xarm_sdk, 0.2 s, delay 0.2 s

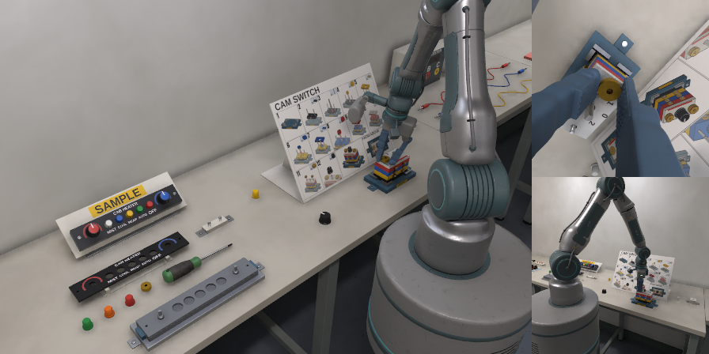R 443 -177 91, 11 7 -99, 84 53 13, 24. Base. Camera -475 775 956, 69 -42 -59, -52 -86 0
arm.set_servo_cartesian([443.5, -176.8, 91.2, 172.5, -0.2, 122.4])
arm.set_gripper_position(223)
base.move(0.0, 0.0, 0.0)

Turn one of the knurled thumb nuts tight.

arm.set_servo_cartesian([445.0, -186.5, 90.9, 172.8, 0.1, 75.0])
arm.set_gripper_position(167)
base.move(-0.1, 0.1, 0.0)
